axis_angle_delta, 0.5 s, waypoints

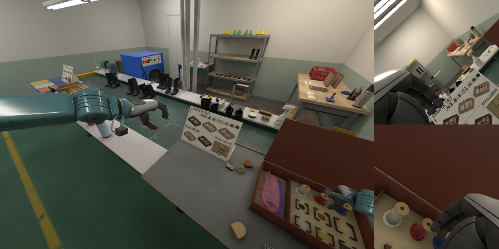R 334 -633 160, 2 -3 -100, 66 -75 4, 43, tips 15 18 124, 21 76 125, 4 76 125. L 500 108 474, 31 -28 -91, -66 62 -42, 41, tips 15 -19 124, 21 -75 125, 4 -75 125. Base. Head 0 37. Camera 102 0 761, 80 0 -60, 0 -100 0

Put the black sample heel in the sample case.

right position: -6.5 7.9 -0.2; rotation: 0.02 -0.02 1.00 14.5; gripper: 4.9; thumb: 0.0 -0.2 0.0; index: 0.0 0.2 0.0; middle: 0.0 0.3 0.0
left position: 0.0 0.0 0.0; gripper: 4.1; thumb: 0.0 -0.2 0.0; index: 0.0 0.1 0.0; middle: 0.0 0.0 0.0
base: 0.0 0.0 0.0
head: 0.1 0.0
